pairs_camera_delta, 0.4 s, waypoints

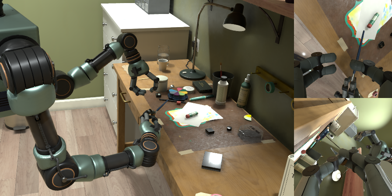R 19 71 1380, 7 -49 87, -72 -62 -29, 0, tips 0 -5 145, 12 0 144, -12 6 146. L 6 -20 1472, 37 88 29, 88 -23 -41, 22, tips 0 20 129, 12 -19 131, -12 -19 130. Camera 741, 4 -90 -43

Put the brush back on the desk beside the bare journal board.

R: position x=+0 y=-5 z=+41 rotation rx=+0.5 ry=-5.2 rz=-5.3 grip=+1 thumb thumb_x=+0 thumb_y=+15 thumb_z=-8 index index_x=+0 index_y=-9 index_z=-4 middle middle_x=+0 middle_y=-21 middle_z=-12 | L: position x=+14 y=+10 z=-2 rotation rx=+0.8 ry=-1.9 rz=+5.7 grip=-1 thumb thumb_x=+0 thumb_y=+0 thumb_z=+0 index index_x=+0 index_y=+0 index_z=+0 middle middle_x=+0 middle_y=+0 middle_z=+0
